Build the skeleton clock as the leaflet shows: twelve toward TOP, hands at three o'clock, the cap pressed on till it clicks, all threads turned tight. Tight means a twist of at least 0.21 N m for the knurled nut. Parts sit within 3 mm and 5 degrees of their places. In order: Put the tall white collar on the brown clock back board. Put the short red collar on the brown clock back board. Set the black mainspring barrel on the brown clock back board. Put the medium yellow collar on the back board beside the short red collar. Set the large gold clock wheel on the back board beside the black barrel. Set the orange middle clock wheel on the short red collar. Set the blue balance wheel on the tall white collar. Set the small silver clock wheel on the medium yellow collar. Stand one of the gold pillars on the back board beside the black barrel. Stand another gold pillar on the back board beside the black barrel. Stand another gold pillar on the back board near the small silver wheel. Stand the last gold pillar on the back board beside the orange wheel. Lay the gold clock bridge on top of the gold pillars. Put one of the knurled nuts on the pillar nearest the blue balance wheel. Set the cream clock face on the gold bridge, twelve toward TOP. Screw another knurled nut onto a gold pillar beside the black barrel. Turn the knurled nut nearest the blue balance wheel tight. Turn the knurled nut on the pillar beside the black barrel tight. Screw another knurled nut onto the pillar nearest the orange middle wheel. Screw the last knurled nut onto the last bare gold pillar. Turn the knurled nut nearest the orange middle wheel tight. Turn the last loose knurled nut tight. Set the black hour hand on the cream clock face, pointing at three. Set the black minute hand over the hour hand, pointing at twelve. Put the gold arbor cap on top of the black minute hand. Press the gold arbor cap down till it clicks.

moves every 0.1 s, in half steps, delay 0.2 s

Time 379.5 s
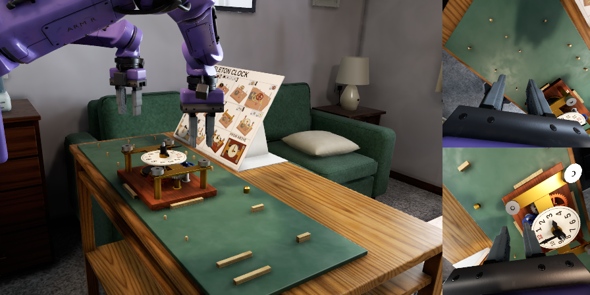C517 R494565463499600500403499476027e478483386 L433558523500600500592500462040e352501543

R592582486
R574580487502494499500
R558576491
R535568495
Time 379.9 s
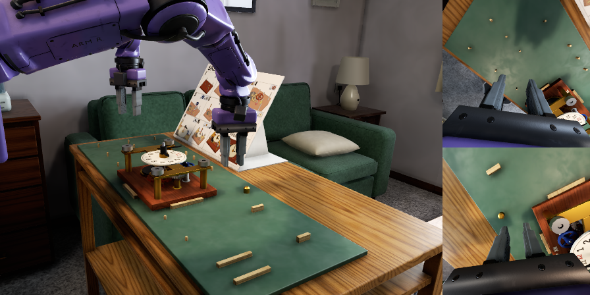C517 R511577460500600500404500472027e481494389 L433558523500600500592500462040e352501543

R518558498
R507542500
R503530501
hold
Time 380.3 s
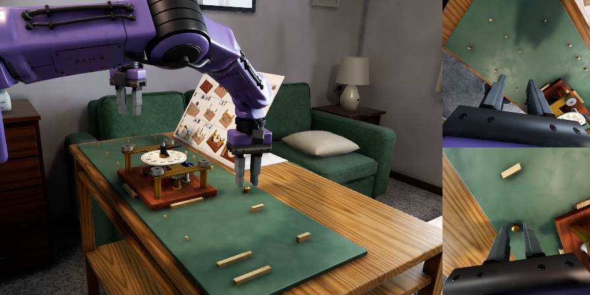C517 R517588459499600500404499471027e482501391 L433558523500600500592500462040e352501543

hold
hold
hold
R498502501500498500473
